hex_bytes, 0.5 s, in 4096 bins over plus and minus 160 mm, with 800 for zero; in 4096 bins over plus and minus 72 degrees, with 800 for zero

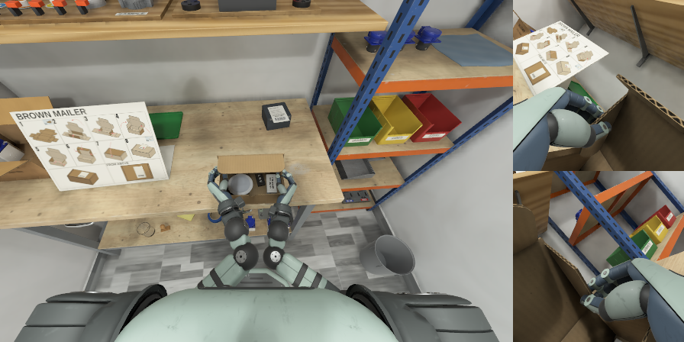R 80 542 357, -43 -13 90, 90 -10 42, 1, tips 19 36 104, 23 50 107, 5 51 108, -9 46 101. L -108 499 343, 24 -3 97, 97 5 -24, 0, tips 15 -43 102, 18 -55 105, 3 -55 105, -10 -52 102. Base. Head 0 56. Camera 1545, 0 83 56, 100 0 0

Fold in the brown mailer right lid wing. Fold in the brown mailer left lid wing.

8108077FA800800800FFF7EC6F189A8258DA8657F18B78568008008007F87EB7EC800800800FFF7F37FF80B8008008008008008008057E9811800800800800800
